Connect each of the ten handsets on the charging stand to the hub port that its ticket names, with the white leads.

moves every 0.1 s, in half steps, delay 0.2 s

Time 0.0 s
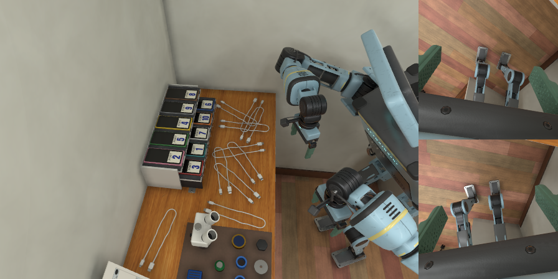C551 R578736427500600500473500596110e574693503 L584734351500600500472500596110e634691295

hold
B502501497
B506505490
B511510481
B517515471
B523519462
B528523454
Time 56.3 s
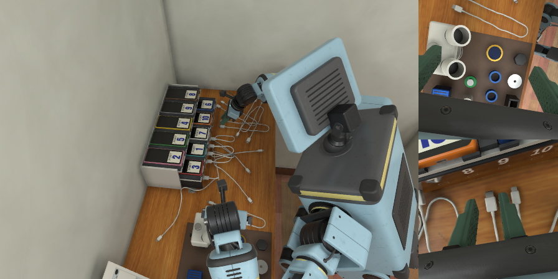C551 R505771494451587509518500598026e604728515 L506714341509591541597501478110e524707259

hold
R500502500
R502520498500502500500
R504538498
R504542498
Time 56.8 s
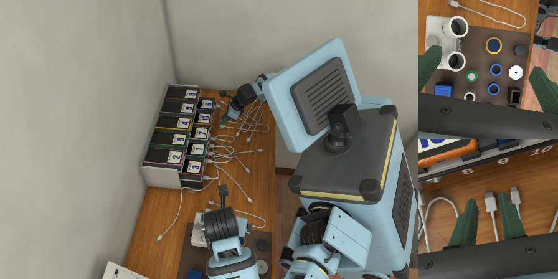C551 R505772494451587509518500598026e604729515 L506714340510591540597500476110e524707259

R502534500
R500528500
R500520500
R500512500
hold
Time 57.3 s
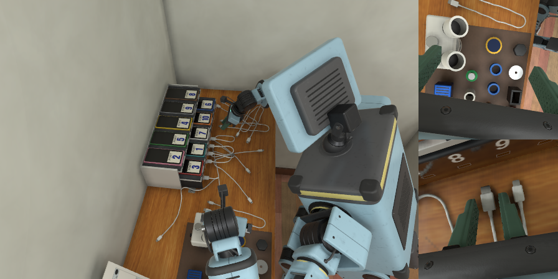C551 R505781494451587510519500598026e604733515 L506714340510591540597500476110e524707259

hold
R500506500
R500502500498500500474
hold
R500502500500500500500
hold
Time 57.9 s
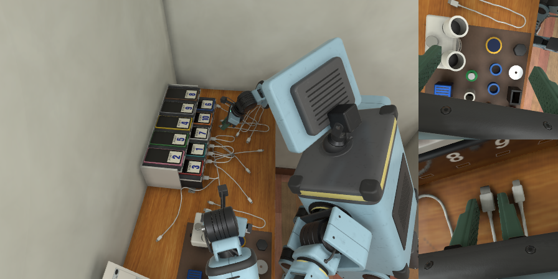C551 R505781494450586510519500598015e605733515 L506714340510591540597500476110e524707259

R500498494
R499480480500498502500
R496462462500496504500e490484500
R493468444502496506500e482488495
R489486433502494506500
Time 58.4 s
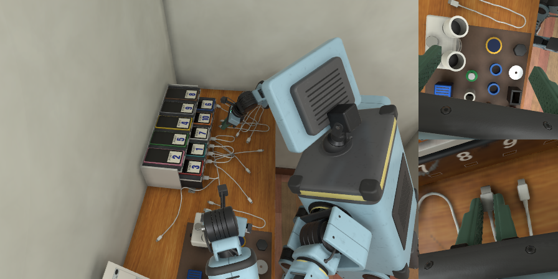C551 R505777490449586509518500598015e604732514 L506714340510591540597500476110e524707259

R478502455500496504500
R471504485
R478502499
hold
hold
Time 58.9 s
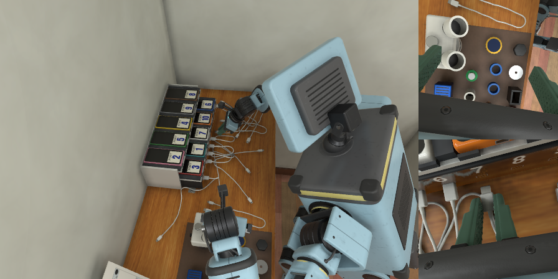C551 R500776481446584508515500599015e597733511 L505714340510591540597500476110e524707259

hold
R494500502
R488500501
R486498501
R486500501
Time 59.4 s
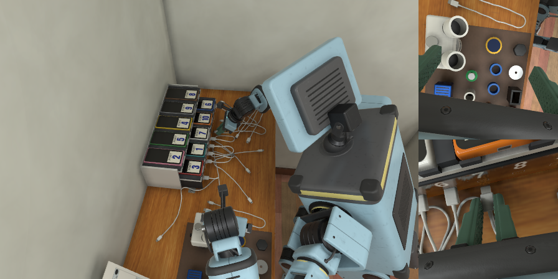C551 R498776481446584508515500599015e596733511 L506714340510591540597500476110e524707259

R484500503
R478500503
R474500505
R472500505502500504500
R478500505
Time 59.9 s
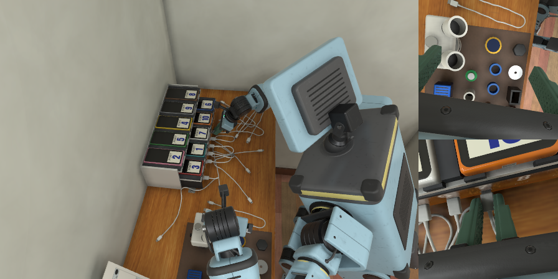C551 R495776481447585508515500599015e593732509 L506714340509591540597500476110e524707259

L496502502
hold
hold
R488500503
R496500502500500506510
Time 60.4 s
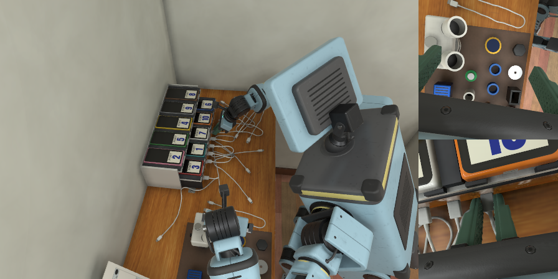C551 R495776481448585508515500599015e592732509 L506714340509591540597500476110e524707259

R496500502500500504507
R498502500
hold
R504498500
R518478501
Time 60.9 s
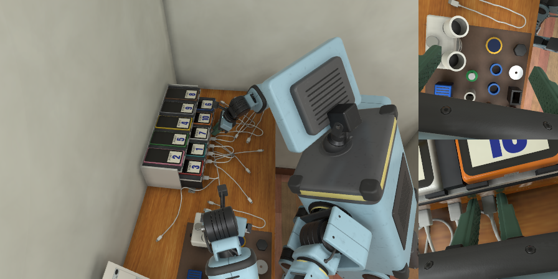C551 R494776481446584508515500599022e593733509 L505714340510591540597500476110e524707259

R532454504500502502500e525474519
R529432517500508502500
R518420533500512500500
R510418539500512500500
R510416541500512500500
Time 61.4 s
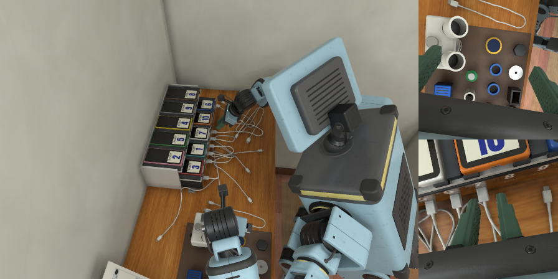C551 R500762485446583511520500598022e598726513 L506714340510591540597500476110e524707259

R512416543502514500500
R512420547502514500500e512458509
R515436563500514502500e522464511
R520456583500516502500
R523478597500516502500
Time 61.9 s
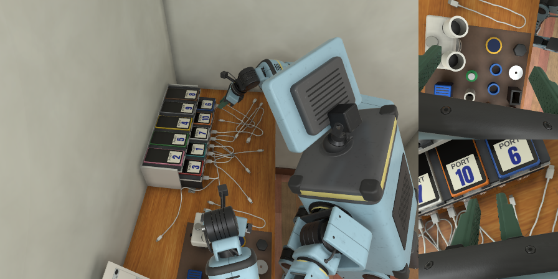C551 R504741498447583518532500595022e601716516 L505714340510591540597500476110e524707259

R525494603500516500503
R523500605502516500500
R515502599502516502500
R483510571500518502500e490494498
R452522538502520502500e453500486
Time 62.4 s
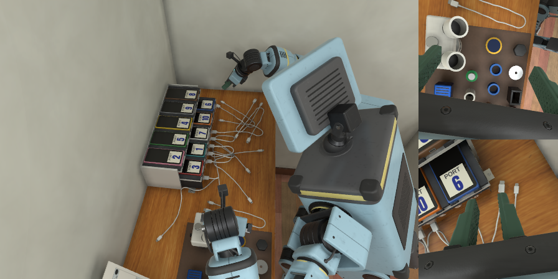C551 R510738526449582526546500589025e610716519 L506714340510591540597500476110e524707259

R453550512502518500500e457518484
R474580501502516500500e480528491
R490594500502514502500
R494594498502514502500
R494592498500514502500
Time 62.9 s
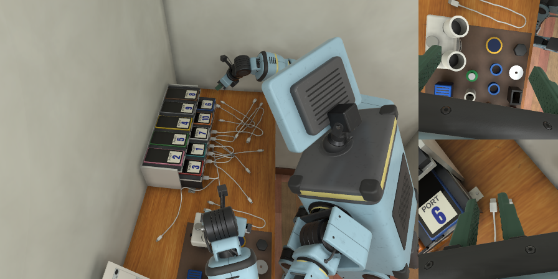C551 R502754531454581535560500580025e603721516 L506714340510591540597500476110e524707259

R496588498500512502500
R498554498
R500518500500502500500
R500500500
hold
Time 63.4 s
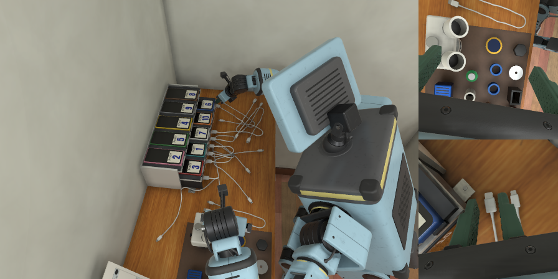C551 R501771530456581539566500575025e602729514 L506714340510591540597500476110e524707259

hold
hold
R498500500
R498500498
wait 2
R496516500504498510500
R494534502505496520500
R496548500503496516500
R496544502e512512501
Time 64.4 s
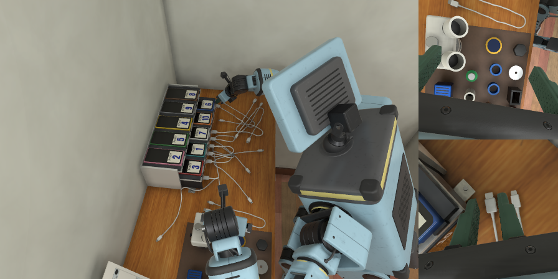C551 R501772530451577540566503575024e605731515 L506714340509591540597500476110e524707259

R498532502502498502500e500508498
R498522502e500508498
R498516502
hold
hold
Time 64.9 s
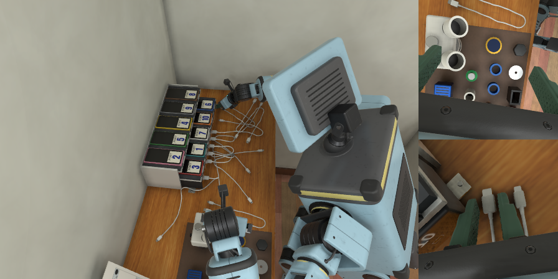C551 R500781530446574540564505577025e606734515 L506714340509591540597500476110e524707259

R498506500
R498502500500500500475
hold
R498500500
R500500500
R500494500
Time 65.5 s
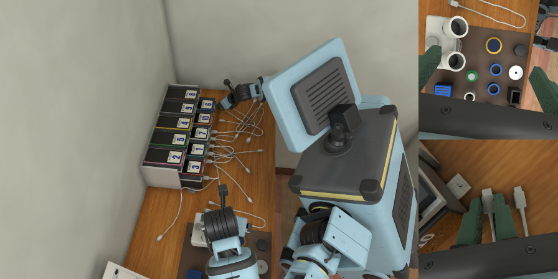C551 R500781530446574540564505577015e606734515 L506714340510591540597500476110e524707259

R502462500500496498500
R502426500500492498500
R504406500500488500500
R504402500500486500500
R504402500502486498500e506456508
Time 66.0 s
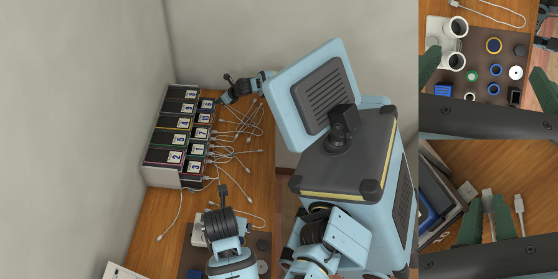C551 R500767530444574537559505580015e608729516 L505714340510591540597500476110e524707259

R504400500502484498500e508450508
R512404503502484500500
R524410499502482500500
R543442482502480498500
R554480463502478498500
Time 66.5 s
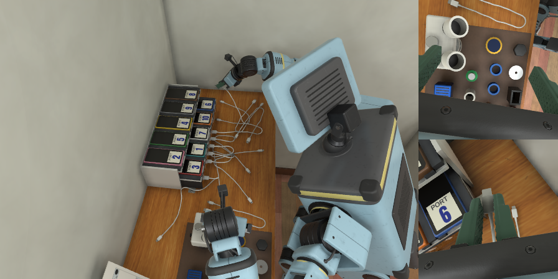C551 R503741530439574530547503588015e611718519 L505714340510591540597500476110e524707259

R533520443502480500500
R501548434500482500500
R488572447500482498500
R491584472500484498500e506524498
R497590484500486500500
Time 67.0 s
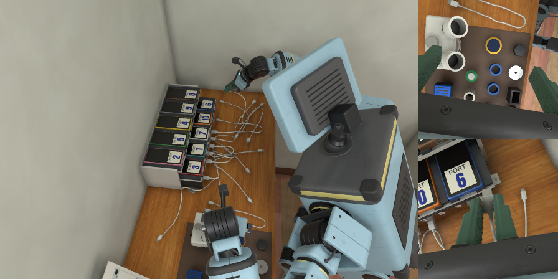C551 R509747517436574519530501596015e619721520 L505714340510591540597500476110e524707259

R499590486502486502500
R497592484502486500500
R493582486502488500500
R480558491500492500500
R470530499500496500500
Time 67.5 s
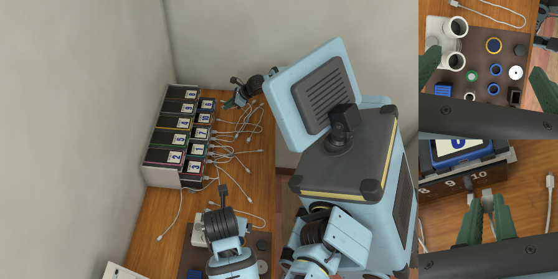C551 R508771513434574511517500599015e620730519 L505714340510591540597500476110e524707259

R478512501
hold
hold
hold
hold
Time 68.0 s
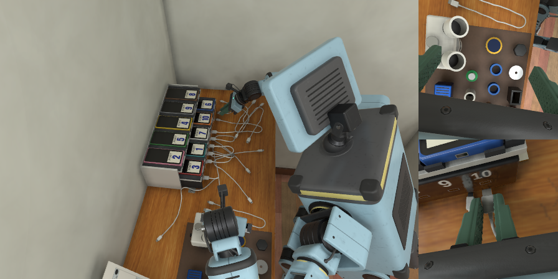C551 R504775512434574510515500599015e616732518 L506714340510591540597500476110e524707259

hold
hold
hold
hold
hold
